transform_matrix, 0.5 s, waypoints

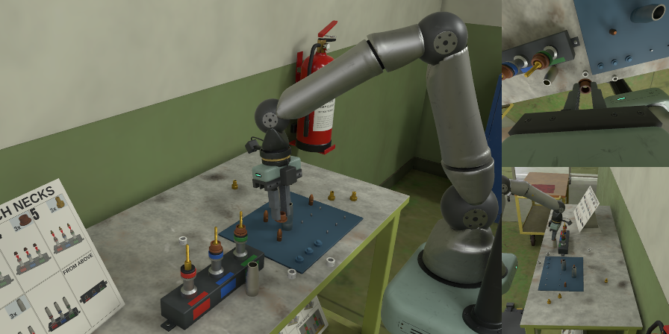R 381 236 974, -17 3 -98, -17 -99 0, 20. Base. Camera -137 1035 1525, 55 -72 -42, -79 -61 2
matrix: 0.970 -0.171 -0.175 0.381 -0.169 -0.985 0.026 0.236 -0.176 0.005 -0.984 0.974; gripper: 0.020
base: 0.000 0.000 0.000

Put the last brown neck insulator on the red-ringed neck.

matrix: 0.970 -0.171 -0.173 0.425 -0.168 -0.985 0.029 0.413 -0.175 0.001 -0.985 1.034; gripper: 0.000
